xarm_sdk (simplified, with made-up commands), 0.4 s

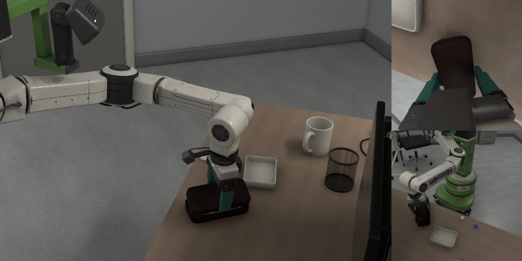R 809 303 819, -9 8 -99, 71 -69 -12, 82. Camera 1301 -828 1765, -38 76 -52, 89 46 2
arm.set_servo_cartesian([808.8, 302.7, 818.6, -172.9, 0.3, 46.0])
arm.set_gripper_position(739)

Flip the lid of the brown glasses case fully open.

arm.set_servo_cartesian([814.1, 298.0, 824.6, -158.9, -0.1, 46.1])
arm.set_gripper_position(650)
